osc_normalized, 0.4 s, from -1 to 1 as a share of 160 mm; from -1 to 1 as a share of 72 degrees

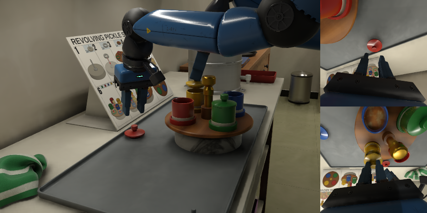R 513 -50 165, 29 6 -96, -22 97 0, 16. L 655 47 85, 23 -18 -96, 62 78 0, 31. Base. Camera 272 687 324, 41 -86 -30, -91 -42 -3

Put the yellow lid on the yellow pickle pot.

[-0.002, -0.006, -0.060, 0.000, 0.000, 0.000, 0.84, 0.004, -0.005, -0.103, 0.000, 0.000, 0.000, 0.35, 0.000, 0.000, 0.000]
